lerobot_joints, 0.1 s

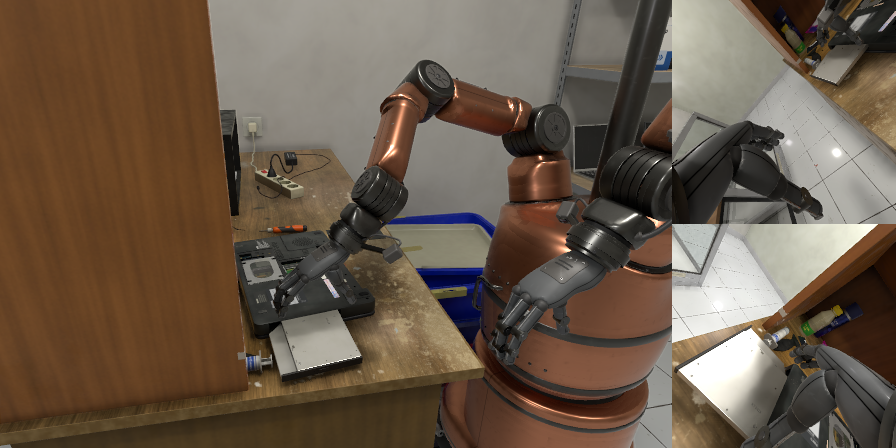R joints -4 67 28 76 81 -45 -98, 632 45 63, 3 0 -100, 100 1 3, 81, tips 13 -23 96, 17 101 97, 3 102 98, -10 102 95. L joints 6 12 -15 127 -25 0 -1, 438 302 146, -1 0 -100, -100 0 1, 81, tips 13 10 103, 18 -89 104, 3 -89 105, -11 -90 102. Torso joints 35. Camera 803 627 483, -30 -86 -40, -94 33 0
{"right_j1.pos": -4.2, "right_j2.pos": 67.5, "right_j3.pos": 27.8, "right_j4.pos": 76.2, "right_j5.pos": 80.8, "right_j6.pos": -45.0, "right_j7.pos": -98.0, "right_grip.pos": 100, "right_thumb_x.pos": 12.7, "right_thumb_y.pos": -22.5, "right_thumb_z.pos": 96.5, "right_index_x.pos": 17.5, "right_index_y.pos": 100.6, "right_index_z.pos": 96.7, "right_middle_x.pos": 3.0, "right_middle_y.pos": 101.7, "right_middle_z.pos": 97.7, "right_ring_x.pos": -10.4, "right_ring_y.pos": 101.6, "right_ring_z.pos": 95.0, "left_j1.pos": 6.4, "left_j2.pos": 12.2, "left_j3.pos": -15.2, "left_j4.pos": 127.3, "left_j5.pos": -25.5, "left_j6.pos": -0.1, "left_j7.pos": -1.2, "left_grip.pos": 100, "left_thumb_x.pos": 12.6, "left_thumb_y.pos": 10.3, "left_thumb_z.pos": 103.3, "left_index_x.pos": 17.7, "left_index_y.pos": -89.0, "left_index_z.pos": 104.3, "left_middle_x.pos": 3.3, "left_middle_y.pos": -89.5, "left_middle_z.pos": 105.3, "left_ring_x.pos": -10.6, "left_ring_y.pos": -90.1, "left_ring_z.pos": 102.1, "t1.pos": 35.2}

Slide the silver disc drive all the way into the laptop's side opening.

{"right_j1.pos": -1.1, "right_j2.pos": 62.4, "right_j3.pos": 28.3, "right_j4.pos": 80.6, "right_j5.pos": 82.6, "right_j6.pos": -44.5, "right_j7.pos": -99.1, "right_grip.pos": 100, "right_thumb_x.pos": 12.7, "right_thumb_y.pos": -18.5, "right_thumb_z.pos": 98.5, "right_index_x.pos": 17.5, "right_index_y.pos": 97.6, "right_index_z.pos": 98.7, "right_middle_x.pos": 3.0, "right_middle_y.pos": 97.7, "right_middle_z.pos": 100.7, "right_ring_x.pos": -10.4, "right_ring_y.pos": 97.6, "right_ring_z.pos": 98.0, "left_j1.pos": 6.0, "left_j2.pos": 12.3, "left_j3.pos": -15.5, "left_j4.pos": 127.3, "left_j5.pos": -25.4, "left_j6.pos": -0.1, "left_j7.pos": -1.2, "left_grip.pos": 100, "left_thumb_x.pos": 12.6, "left_thumb_y.pos": 10.3, "left_thumb_z.pos": 103.3, "left_index_x.pos": 17.8, "left_index_y.pos": -89.0, "left_index_z.pos": 104.3, "left_middle_x.pos": 3.3, "left_middle_y.pos": -89.5, "left_middle_z.pos": 105.3, "left_ring_x.pos": -10.6, "left_ring_y.pos": -90.1, "left_ring_z.pos": 102.1, "t1.pos": 35.2}
